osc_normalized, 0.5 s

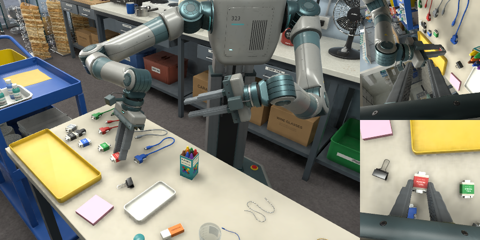R 573 -498 52, 21 -28 -94, -84 -55 -2, 30. L 589 -265 235, -25 -91 -34, 19 30 -93, 32. Camera 1348 -316 680, -84 2 -54, 3 100 0

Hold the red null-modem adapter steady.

[-0.005, 0.123, 0.314, 0.133, -0.052, 0.539, 0.99, 0.000, 0.000, 0.000, 0.000, 0.000, 0.000, 0.50]
